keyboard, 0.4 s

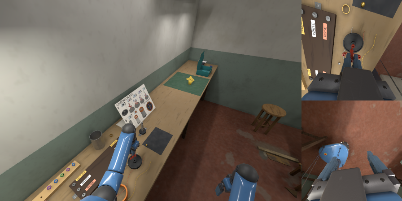R 408 790 244, 0 100 0, 100 0 -2, 94. L -124 775 466, 0 100 -1, 87 0 -49, 10. Base. Camera 911, 0 60 80, 100 0 0

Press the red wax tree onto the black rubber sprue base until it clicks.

L> d6 f18 w2 x10
